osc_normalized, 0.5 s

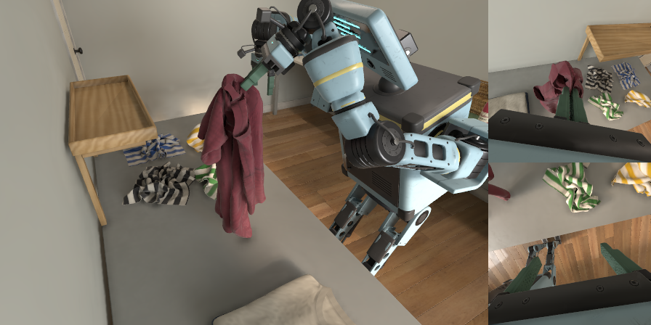R 318 -385 1220, 0 0 -100, 0 -100 0, 110. L 565 -28 1379, 63 -31 -72, -43 -90 1, 3. Base. Camera 870 584 1611, -36 -75 -56, -90 44 0

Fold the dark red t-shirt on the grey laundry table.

[0.000, -0.002, -0.001, 0.000, 0.000, 0.000, -1.00, 0.000, 0.000, 0.000, 0.000, 0.000, 0.000, 1.00, 0.000, 0.000, 0.000]
